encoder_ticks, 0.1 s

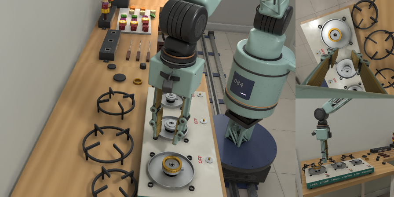R joints -15 43 78 0 58 -8, 904 228 141, 1 1 -100, 38 -92 0, 51. Torso joints 28. Base. Camera 1406 683 743, -54 -60 -59, -77 63 7
1882,2534,2940,2050,2711,1957,51,28,0,0,2048

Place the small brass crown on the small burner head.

1918,2496,3016,2048,2680,1923,51,28,0,0,2048
